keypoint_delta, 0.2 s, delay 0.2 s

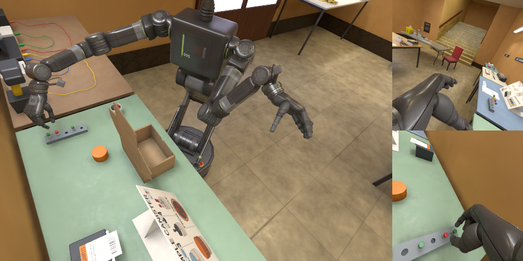R -553 747 603, 11 99 -2, -18 0 -98, 11, tips 15 29 124, 15 65 126, 6 43 74, -10 41 66, -22 39 60. L 383 464 431, -10 51 -85, -98 12 19, 96, tips 15 12 123, 21 -106 124, 4 -106 125, -13 -107 122, -28 -104 102. Base. Camera 1648, 11 76 65, 99 -14 0

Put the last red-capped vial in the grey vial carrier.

R501510501500501504498501495t500499500i500501499m500500500l500500500 L500500501500499499500499499 B500500500
